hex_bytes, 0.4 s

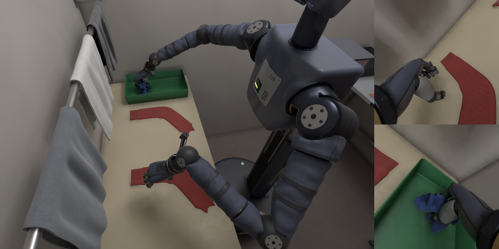R -286 807 986, -1 100 0, -99 -1 -11, 13, tips 14 23 124, 21 51 126, 6 51 127, -13 49 123, -28 88 110. L -101 722 336, 0 100 0, 100 0 -7, 52, tips 15 -13 124, 21 -80 125, 4 -80 125, -13 -81 122, -27 -82 109. Base. Camera 1636, 0 76 65, 100 0 0

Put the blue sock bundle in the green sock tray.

800800800800800800A9A7D15958D5823A5889D7F0A4186C7D19FF8417FE8467E480080080080080080075D800800800800800800800800800800800800800800800800800800
